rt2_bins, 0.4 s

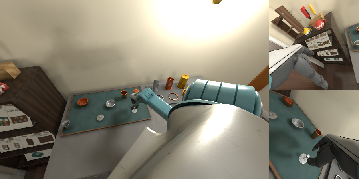R 362 -417 877, 0 1 -100, 91 -42 0, 17, tips 15 24 124, 15 69 126, 6 44 74. L 516 257 1170, 0 0 -100, -100 0 0, 96, tips 15 12 123, 21 -106 124, 4 -106 125. Base. Head -52 45. Camera 84 -64 1486, 44 -55 -71, -79 -62 0

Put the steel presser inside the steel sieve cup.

0 128 128 114 127 127 126 236 128 134 128 128 121 128 128 128 128 128 128 128 128 128 128 0 128 128 128 128 128 128 128 128 128 128 128 128 128 128
